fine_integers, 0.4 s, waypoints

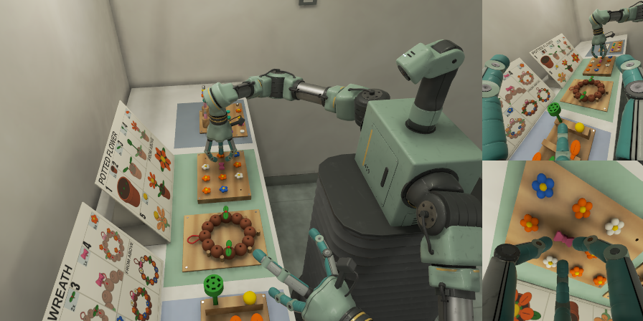R 508 -324 73, 0 0 -100, 3 100 0, 33, tips 0 -25 147, 21 12 146, -21 12 146. L 406 290 294, 52 -85 -7, -82 -52 23, 142, tips 0 82 147, 71 -41 147, -71 -41 147. Base. Camera 515 683 871, -6 -77 -63, -100 9 -1
50755,-32363,7327,-539,-31380,-22,3281,0,-2461,14708,2065,1194,14626,-2142,1237,14639,40641,28985,29421,17055,-7174,13968,14210,0,8202,14656,7109,-4104,14653,-7110,-4104,14653,0,0,0

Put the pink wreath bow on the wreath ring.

50743,-33160,3689,23,-31402,96,3297,0,-2438,14701,2035,1221,14619,-2088,1184,14652,40662,29010,29411,17053,-7180,13977,14210,0,8202,14656,7111,-4105,14652,-7111,-4105,14652,7,6,0
